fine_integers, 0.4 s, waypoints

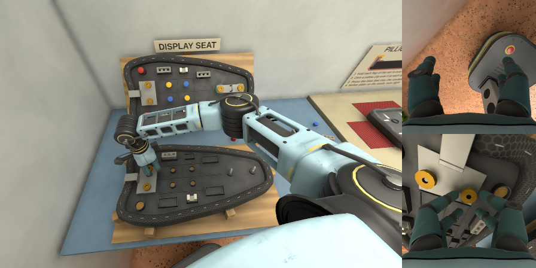R 480 -22 890, -1 -8 -100, 100 -2 -1, 34, tips 18 -25 131, 19 25 130, -19 20 129, -19 -19 129. L 64 319 485, 0 0 -100, 48 -88 0, 112, tips 19 66 131, 19 -66 131, -19 -66 131, -19 66 131. Base. Head -29 50. Camera 120 -36 1452, 56 -31 -77, -48 -88 0
47968,-2192,88972,21999,21623,-989,3398,1849,-2484,13065,1857,2535,13035,-1857,1978,12945,-1857,-1937,12935,6366,31874,48458,30438,7745,-32,11170,1857,6610,13104,1857,-6606,13105,-1857,-6606,13105,-1857,6613,13102,0,0,0,-5007,8719

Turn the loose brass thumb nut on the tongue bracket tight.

48940,-2005,88979,14838,26870,-719,2153,1849,-1895,13087,1857,1815,13106,-1857,1831,13130,-1857,-1815,13119,6366,31868,48464,30453,7748,-15,11170,1857,6610,13104,1857,-6606,13105,-1857,-6606,13105,-1857,6614,13101,2,-8,-1,-5005,8719
